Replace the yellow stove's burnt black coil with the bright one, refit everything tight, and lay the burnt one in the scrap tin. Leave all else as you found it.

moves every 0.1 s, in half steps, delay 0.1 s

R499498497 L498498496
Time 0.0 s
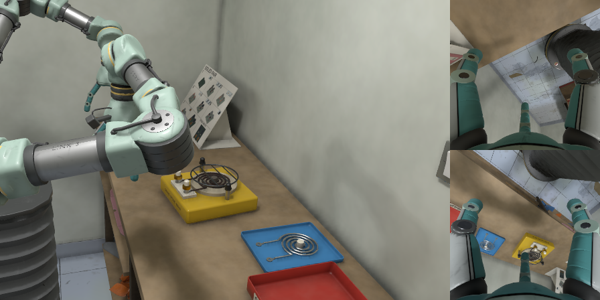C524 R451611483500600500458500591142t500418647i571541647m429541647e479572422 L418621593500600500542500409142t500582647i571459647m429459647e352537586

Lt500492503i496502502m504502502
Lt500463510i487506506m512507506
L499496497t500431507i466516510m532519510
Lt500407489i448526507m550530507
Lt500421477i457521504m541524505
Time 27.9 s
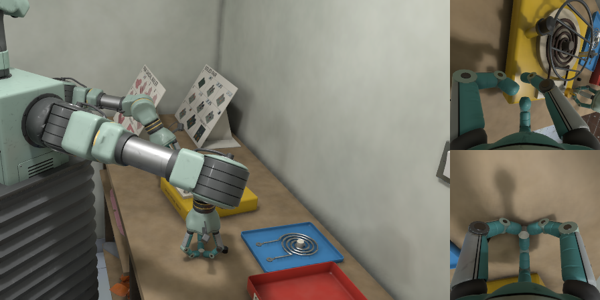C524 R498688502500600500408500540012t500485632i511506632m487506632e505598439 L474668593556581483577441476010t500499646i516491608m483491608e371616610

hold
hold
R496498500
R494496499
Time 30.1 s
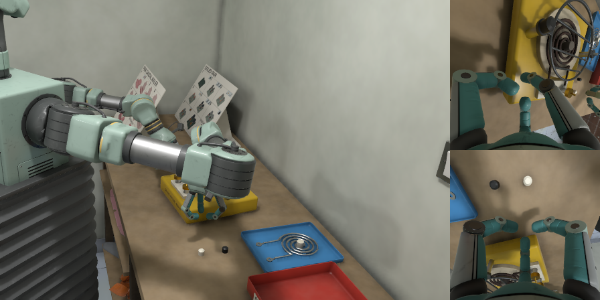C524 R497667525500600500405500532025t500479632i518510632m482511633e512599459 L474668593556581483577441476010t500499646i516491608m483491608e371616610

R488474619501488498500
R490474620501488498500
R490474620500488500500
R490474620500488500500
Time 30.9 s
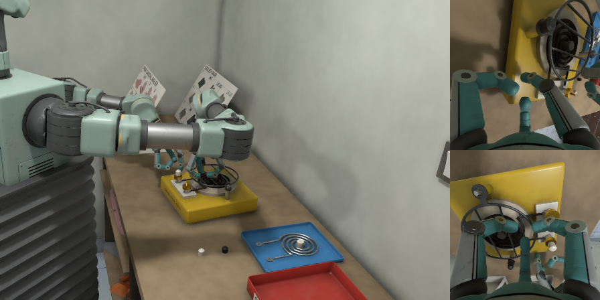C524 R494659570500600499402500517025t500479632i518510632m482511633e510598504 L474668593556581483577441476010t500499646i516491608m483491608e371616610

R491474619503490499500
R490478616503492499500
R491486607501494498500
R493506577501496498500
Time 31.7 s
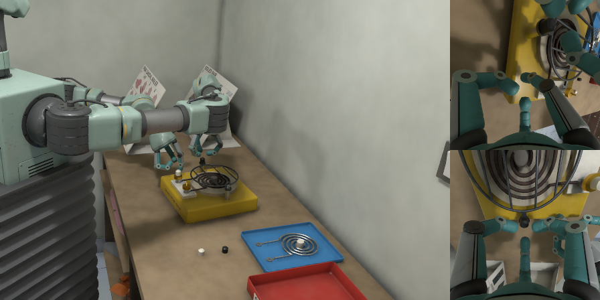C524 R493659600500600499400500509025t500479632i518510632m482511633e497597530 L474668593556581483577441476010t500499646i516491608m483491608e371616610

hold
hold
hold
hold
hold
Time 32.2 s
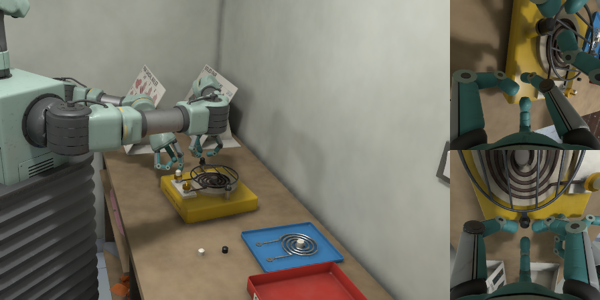C524 R493658600500600500400500509025t500479632i518510632m482511633e497597530 L474668593556581483577441476010t500499646i516491608m483491608e371616610

R498496496
hold
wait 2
R497512498 L498506499
R495526497 L499514497
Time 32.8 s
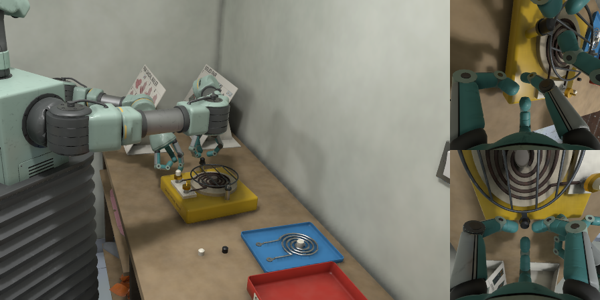C524 R493658600500600500400500509025t500479632i518510632m482511633e497597529 L474668593556581483577441476010t500499646i516491608m483491608e371616610

R496532495 L498520496
R497526498 L498518496
L497520498
R497504498 L497524498
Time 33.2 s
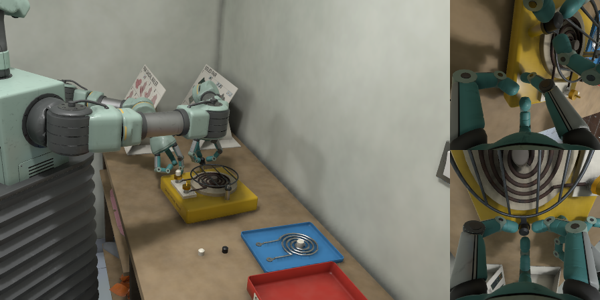C524 R493664600500600500400500509025t500479632i518510632m482511633e497600529 L475671592556581483577441476010t500499646i516491608m483491608e371618609

L496532500t500501501
L496538500
L497540498
hold
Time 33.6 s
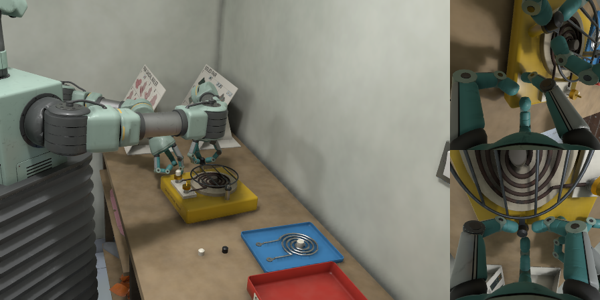C524 R492664600500600500400500509025t500479632i518510632m482511633e497600530 L474672593558580483576439476010t500501646i516491608m483491608e370619609

hold
L499538497t500498501
hold
R504500500 Lt500497501
R506502501
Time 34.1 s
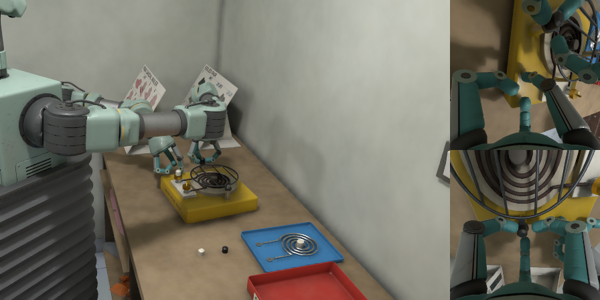C524 R492664600500600500400500509025t500479632i518510632m482511633e497601530 L474671593558579483575439476010t500501647i516491608m483491608e370619609

R508502502
hold
hold
hold
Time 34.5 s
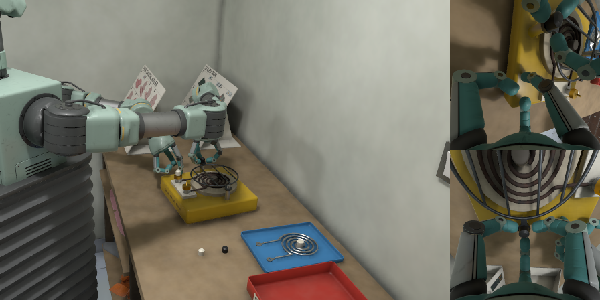C524 R493664600500600500400500509025t500479632i518510632m482511633e497601530 L474671593559579482575439476009t500500647i516491608m483491608e370619609

Rt500504500i497499500m503498500 Lt500498500
Rt500505500i496498500m504497500
Rt500505500m504497500
Rt500504500i496497500m504497500
Rt500499500i496497500m505498500
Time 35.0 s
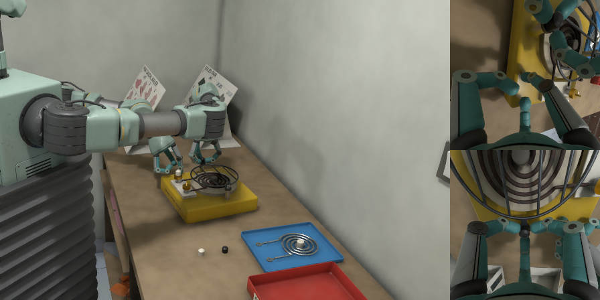C524 R493664600500600500400500509017t500484632i515509632m486508633e497601530 L474671593558579482575439476009t500500647i516491608m483491608e370619609

Ri496497500m505498500 Lt500498499
Rt500499500i499500500m501500499
Rt500508496i490495493m510494492
Rt500516489i481490482m520489481
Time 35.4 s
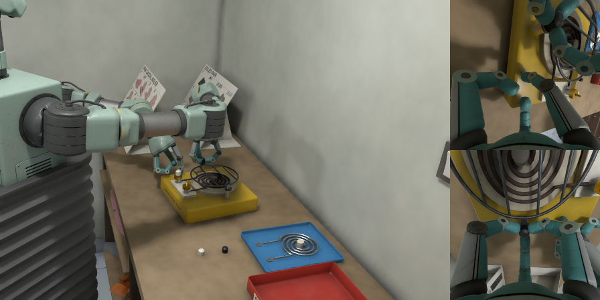C524 R493664600500600500400500509015t500483633i513507633m487507633e497601530 L474671593558579482575439476010t500501647i516491608m483491608e370619609

Rt500516489i480489482m520488481
Ri482489483
R501494498i482489484m520488483
R501488498 Lt500497500
R501482498t500515489i481489482m521488481
R503476499t500517487i478488479m523487477
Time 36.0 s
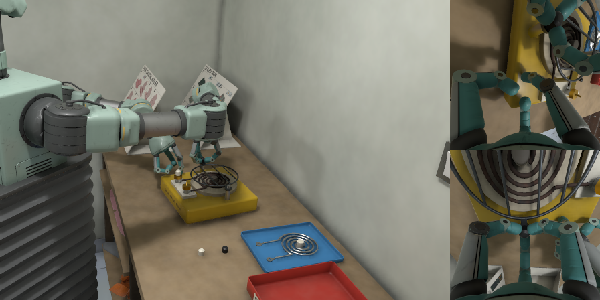C524 R493664600500600500400500509011t500485632i511506632m488507633e497600530 L474671593558579482575439476009t500500646i516491608m483491608e370619609

R501476498
R503480499t500514490i482490484m520488482
R502480501
R502480501
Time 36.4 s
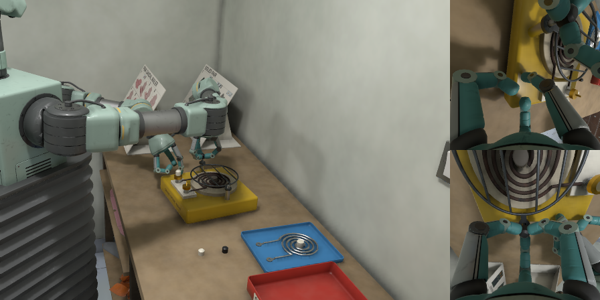C524 R493660600500600500400500509011t500486632i511506632m489507632e497598530 L474671593558579483575439476009t500500647i516491608m483491608e370619609

R503486499
hold
hold
Lt500497500
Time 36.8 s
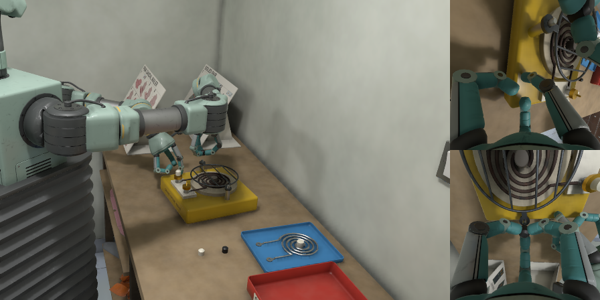C524 R493657600500600500400500509011t500486632i511506632m489507632e497596530 L474671593558579482575439476009t500500647i516491608m483491608e370619609

hold
R501500498t500513491i483491486m518490484
R506502478500504500500t500510493i486493489m515492487
R510506452500508500500t500508494i488494491m513493489
R518510420499514502500t500507495i490495493m512494491
R522512399499518502500t500506496i491496494m510494492 Lt500497499
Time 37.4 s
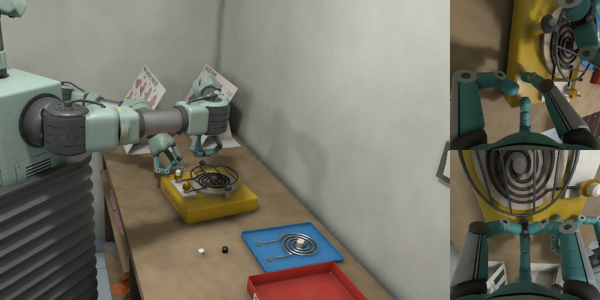C524 R494658595501600500401501512011t500485632i511507632m489507632e502597523 L474671593559579482575439476009t500500647i516491608m483491608e370619609

R526512387499524502500i492496494m509495493
R526512385500526500500t500505497i492496495
R526512385500530500500i493497495m508495494
R523512385499530502500m508496494
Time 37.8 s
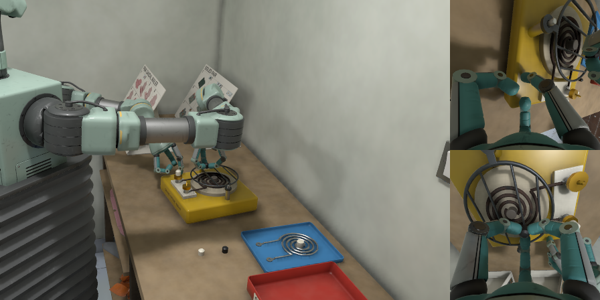C524 R498660577500600500403500525011t500485632i511507632m489507632e508599508 L474671593558579483575439476009t500500647i516491608m483491608e370619609

R523512385499532502500i493497496
R523512385499532502500i494497496
R525516386499534502500t500504498m508496495
R525520386499532502500
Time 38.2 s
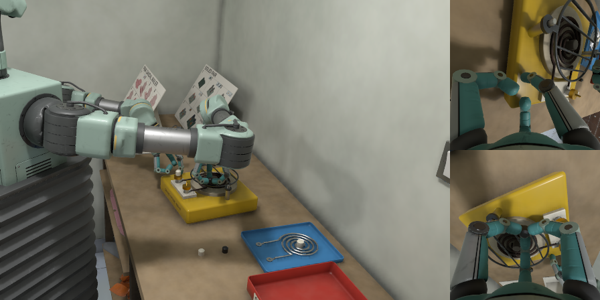C524 R502662555500600500410500544012t500485632i511507632m489507632e513601486 L474671593558579483575439476009t500500647i516491608m483491608e370619609

R523530390500530500500
R522542394500530500500m507496495
R519562406497528501500 Lt500498500
R517576422499524502500
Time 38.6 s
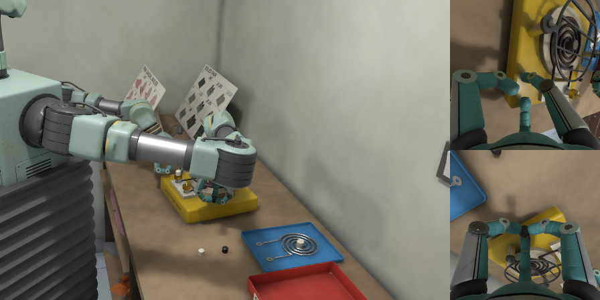C524 R506669532500600501422500563012t500485632i511507632m489507632e512602461 L474671592558579483575439476009t500500646i516491608m483491608e370619609

R511586448500518500500
R506584471500514500500
R502566489
R501546498
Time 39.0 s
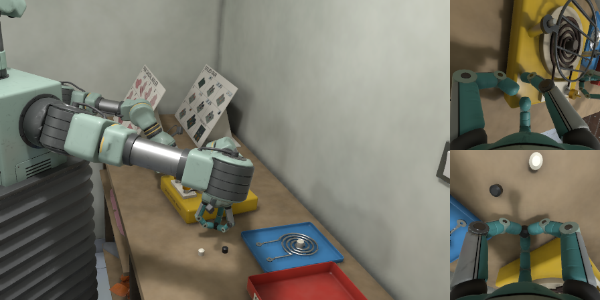C524 R508682523500600500429500571012t500485632i511507632m489507632e510604456 L474671592558579483575439476009t500500647i516491608m483491608e370619609

R500522500 Lt500499500
R500510500
hold
hold
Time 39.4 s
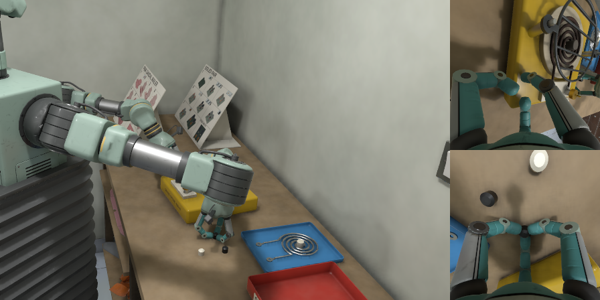C524 R508688523500600500430500572012t500485632i511507632m489507632e510607457 L474671592558579483576439476009t500500646i516491608m483491608e370619609

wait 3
R501498503
hold
hold
R499500502
hold
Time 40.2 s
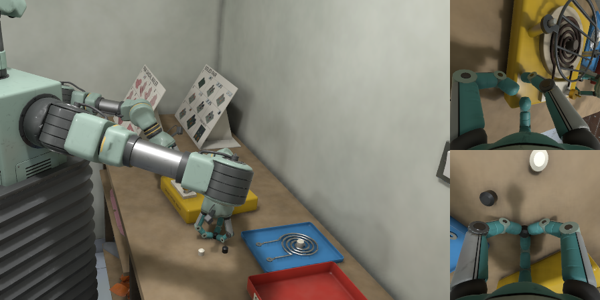C524 R508688523500600500430500572012t500485632i511507632m489507632e510607457 L474671592558579483576439476009t500500646i516491608m483491608e370619609

hold
R500498500i495498497m506497496
R500496500t500501499i498499499m502499499
Rt500499500i501500500m499500500 Lt500498501
R502496501t500498500i502501500m498501500
R502494501t500497500i503502500m497501500
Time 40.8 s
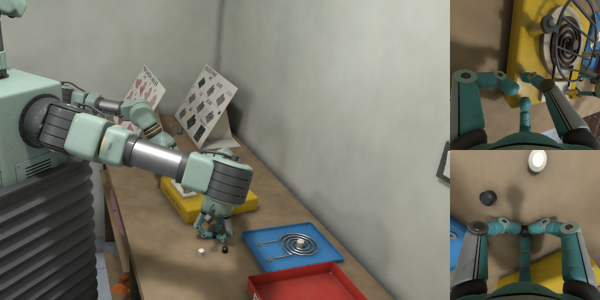C524 R508688523500600500430500572015t500483632i513508632m487508633e510607457 L474671593558579483575439476009t500500647i516491608m483491608e370619609

R501488503t500496500i503502500m497502500 Lt500498500
R499468502500502500500t500496500i504502500m496502500
R496446507500504500500
R485422524500508500500i503501500
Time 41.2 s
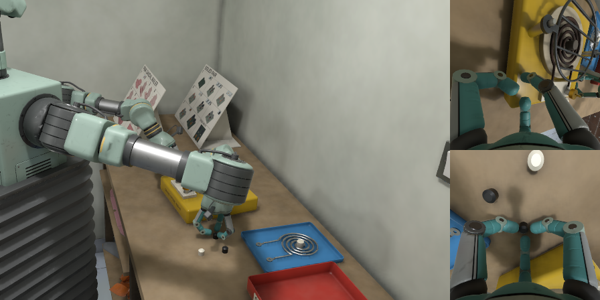C524 R507683523500600500431500572023t500479632i516510632m483510633e510605456 L474671592558579483575439476010t500499647i516491608m483491608e370619609

R472412546500510500500m498501500e510480534 Lt500499500
R457420567500514500500e513488564
R447436583500516500500m499500500e514492585
R439450592499518502500e510502602
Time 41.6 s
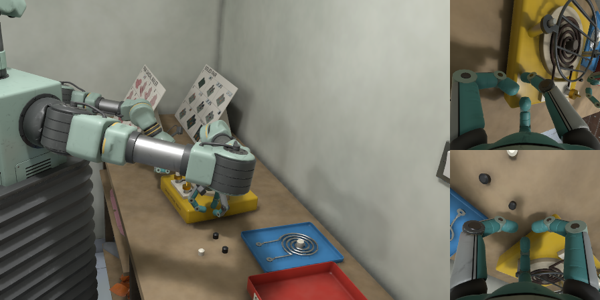C524 R501668534500600501437500578026t500479632i518510632m482511633e512602465 L474671593558579483575439476009t500500647i516491608m483491608e370619609

R437458595499520502500
R437462595499520502500
R437464595500520500500
R438464598500518500500
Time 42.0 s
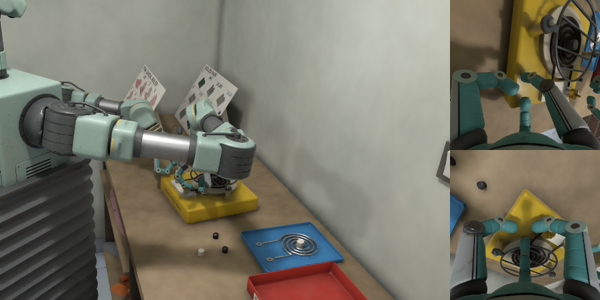C524 R489661551500600500447500585026t500479632i518510632m482510633e513603486 L474671593558579483575439476009t500500647i516491608m483491608e370619609

R438466598500518500500
R441470593500516500500
R445480583500512500500
R462502559500508500500
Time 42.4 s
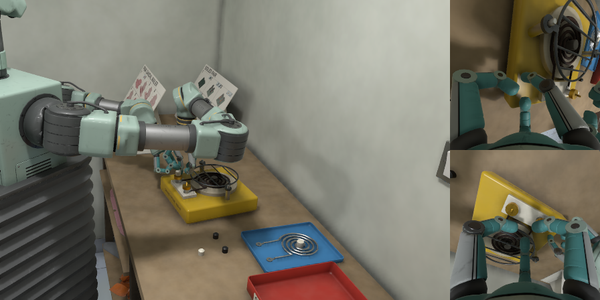C524 R479656567500600500456500590026t500479632i518510632m482510633e510602502 L474671593558579482575439476009t500500647i516491608m483491608e370619609

R479522534
R494524513
R501512503502500501500
R503502499
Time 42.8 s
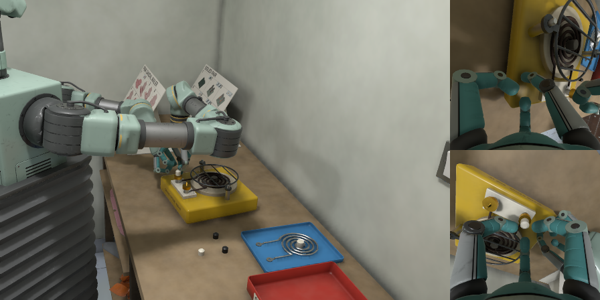C524 R475658573500600500458500591026t500479632i518510632m482510633e506604511 L474671593558579482575439476009t500500647i516491608m483491608e370619609

Lt500497499
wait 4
R503502499
hold
hold
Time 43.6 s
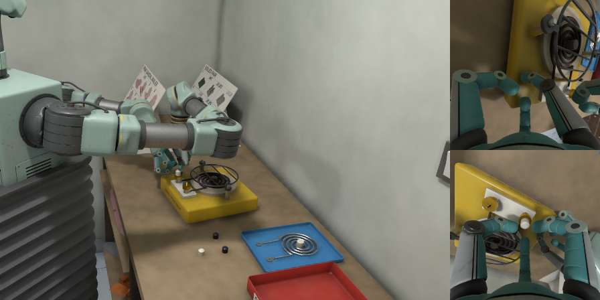C524 R475658573500600500458500591026t500479632i518510632m482510633e507605511 L474671593558579483575439476009t500500646i516491608m483491608e370619609

hold
R502514501 Lt500496500
R501530503
R501536503
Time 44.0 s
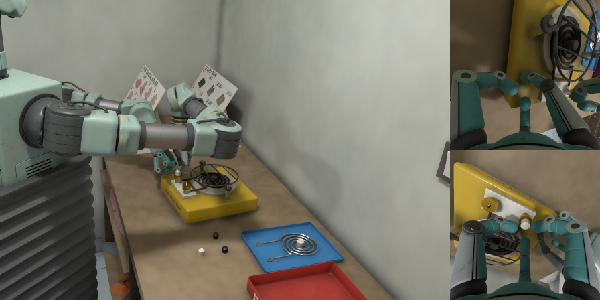C524 R475661573500600500458500591026t500479632i518510632m482510633e506606511 L474671593559579483575439476009t500500647i516491608m483491608e370619609

R502530501
Lt500497499
R501508498
hold
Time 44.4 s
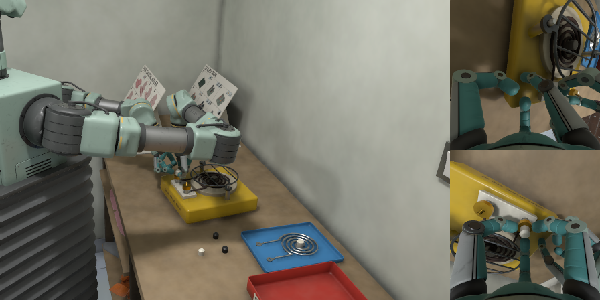C524 R475665573500600500458500591026t500479632i518510632m482510633e506608511 L474671593558579482575439476009t500500647i516491608m483491608e370619609

R502500501
Lt500497499
Rt500504500i497498500m504498500
Rt500505500i496498500
Rm504498500 Lt500497499
Rt500504501i496498500m504498500
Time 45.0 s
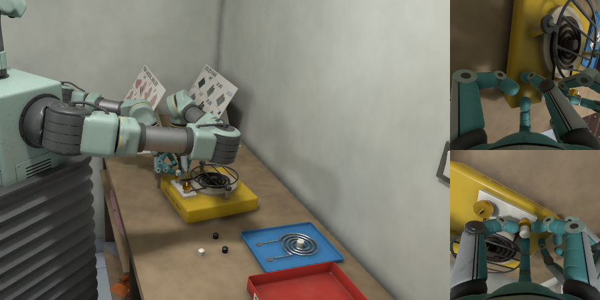C524 R475665573500600500458500591020t500482632i516509632m484509633e506609511 L474671593558579482575439476009t500500647i516491608m483491608e370619609

Rt500503501i496498500m504497500
Rt500503500i496498500m504497500
Rt500500499i499500500m501500500
Rt500508494i489494492m511494491
Rt500516488i480488481m521488480
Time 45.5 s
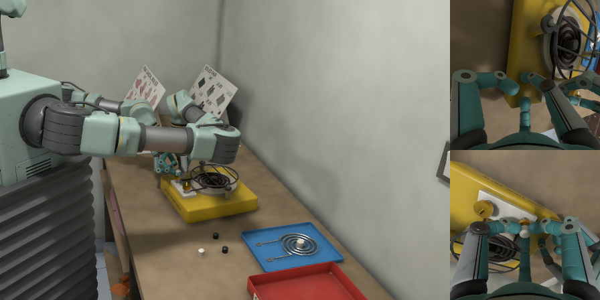C524 R475665573500600500458500591014t500485633i513508633m487507634e506608511 L474671593558579483575439476009t500500646i516491608m483491608e370619609

Rt500521483i474485472m526485471
Rt500519484i475485474m525485473
R502494501m525485474
R502488501t500519485
R502480501
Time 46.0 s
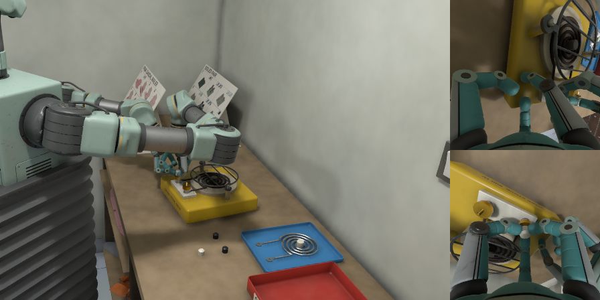C524 R475665573500600500458500591011t500486631i512507632m488507632e506608511 L474671592558579482575439476009t500500646i516491608m483491608e370619609

R500480500
R500480500
R501480498
R503480499
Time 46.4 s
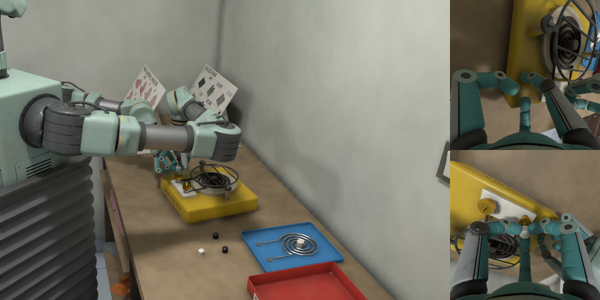C524 R475661573500600500458500591011t500486631i512507632m489507632e506606511 L474671593558579483575439476009t500500646i516491608m483491608e370619609

R503480499
Lt500496499
hold
hold
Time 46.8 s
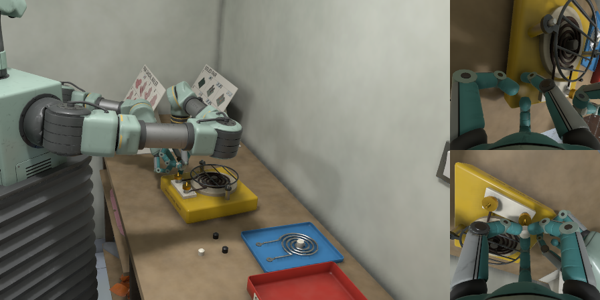C524 R475658573500600500458500591011t500486631i512507632m489507632e507604511 L474671593558579483575439476009t500500646i516491608m483491608e370619609

R505490480500494500500t500518486i476486476m524486476 L498530499
R511484455500486500500t500514489i480488481m520488481 L498520499
R518492420500476500500t500512492i483490485m517489486 L499508497
R522508394500466500500t500510493i485491487m515491488 L499494497
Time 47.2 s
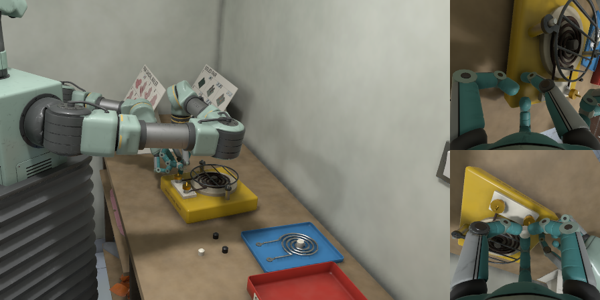C524 R477656566500600500451500587011t500486631i512507632m489507632e509603504 L474671593557580482576440476010t500499647i516491608m483491608e371619609

R523518381500456500500t500509494i486492489m513492489 L498478496
R523520378500448500500t500508495i488493490m512492491 L489460495
R518522378500444500500i489493491m511493491 L461450488502498501500t500501500
R518526378498444499500t500507496m511493492 L426454483502494504500t500503501
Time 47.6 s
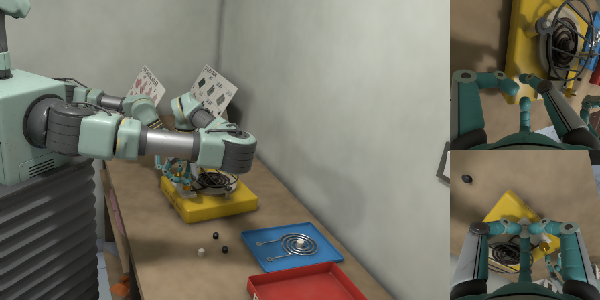C524 R482661544500600501427499568011t500486632i512506632m488507632e513602481 L473666592556581483577441476012t500496646i516491608m483491608e369615611

R518536382498444499500i490494492m510494492 L398464475504492505500e430484535
R520548390498446499500 L384470472505490508500t500502501e421484534
R519566404500450500500m510494493 L380476470505488508500e423480530
R516582416500456500500t500507496i490495493m509494493 L380476470504488509500e428474526
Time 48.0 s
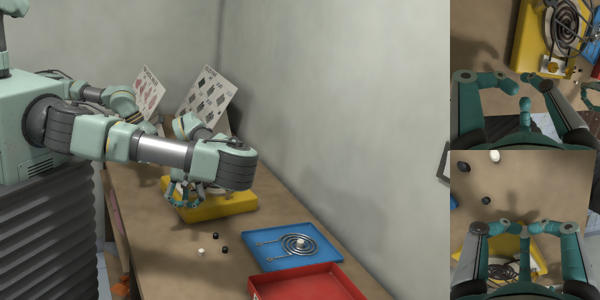C524 R485669524500600501408500539011t500486632i512506632m488507632e511601459 L453660587554583489581445479010t500499647i516491608m483491608e355611618

R510592441500464500500 L380478470505486510500
R505590465498474499500i491495493 L379476471505486510500
R501570487498486499500t500506496 L378478470505484510500
R498546496500494500500 L379476471504484512500
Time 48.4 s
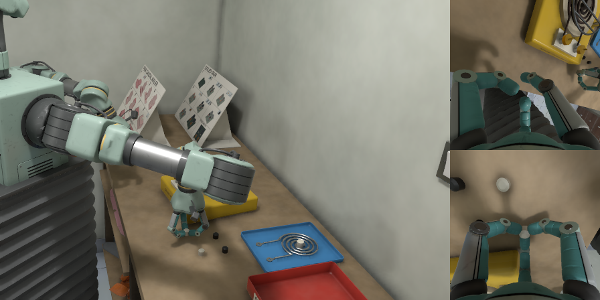C524 R487686516500600500402500522011t500486632i512507632m488506632e510605453 L431656582550587497585450485010t500499647i516491608m483491608e342606622

R497520501 L383476473506484513500
L389474482506484513500
L409472508506484513500
L429468536505482515500
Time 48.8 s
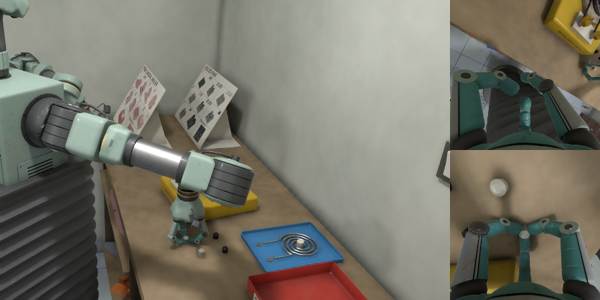C524 R487689516500600500402500521011t500485632i512506631m488506632e510606454 L411652580543590505590457493010t500499647i516491608m483491608e333599623

L433464560505482515500
L424462571505482515500
R498498499 L412458575503482514500
L405454571503484514500
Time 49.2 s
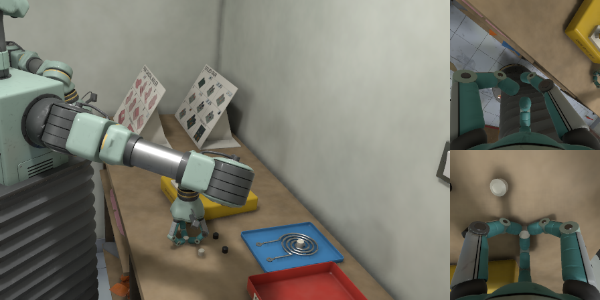C524 R487689516500600500402500521011t500485632i512506631m488506632e510606454 L397646592534593513594465503010t500499647i516491608m483491608e318590623

L414454558504484512500
L429458548504484512500
L464462560504484512500
L495464586503484514500
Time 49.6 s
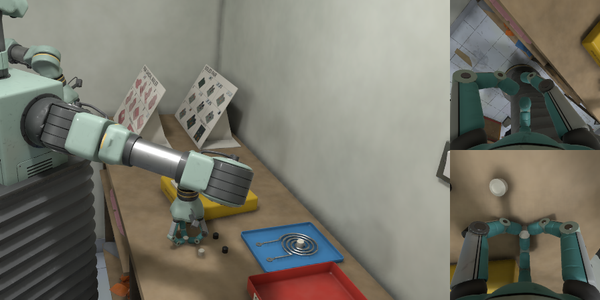C524 R487689516500600500402500521011t500485632i512506631m488506632e510606454 L384638603526595518595472511010t500499647i516491608m483491608e304583620

L517466606503486511500
L525468613503488511500
L525468616502488508500
L524468611502490508500
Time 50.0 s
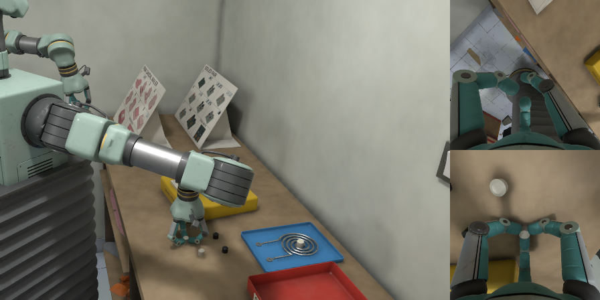C524 R487689516500600500402500521011t500485632i512506631m488506632e510606454 L388632624517596521596479519010t500499647i516491608m483491608e308579620

L517472595501492505500
L515478572502494504500
L507486542
hold
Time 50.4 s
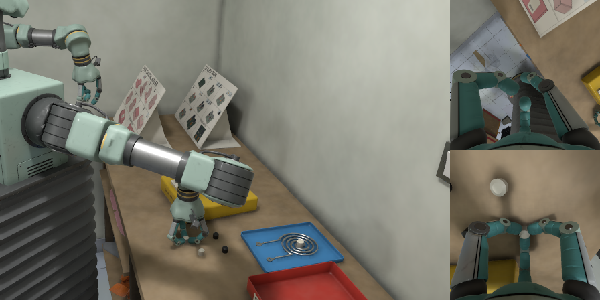C524 R487689516500600500402500521011t500485632i512506631m488506632e510606454 L391629638513597521596482523010t500499647i516491608m483491608e312576621

hold
hold
hold
hold
L498500499
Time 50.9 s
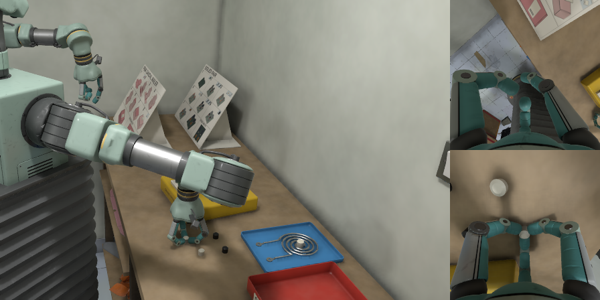C524 R487689516500600500402500521011t500485632i512506631m488506632e510606453 L391628639513597522595482523010t500499647i516491608m483491608e313576621

R496496500i492495494
hold
hold
hold
